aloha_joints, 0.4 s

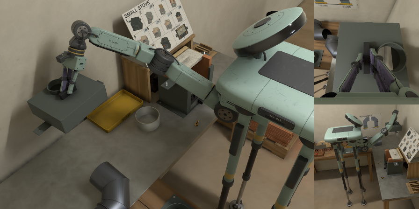R joints -11 114 -67 38 -70 95 -33, 739 451 434, -5 55 -84, 100 7 -1, 16. Torso joints 614. Base. Camera -176 911 1266, 48 -52 -71, -76 -65 -4
[-0.186, 1.984, -1.178, 0.669, -1.227, 1.667, -0.583, 0.13, 0.614, 0.000, 0.000, 0.000]

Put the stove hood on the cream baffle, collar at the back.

[-0.053, 1.940, -1.147, 0.891, -1.207, 1.614, -0.498, 0.07, 0.615, 0.000, 0.000, 0.000]
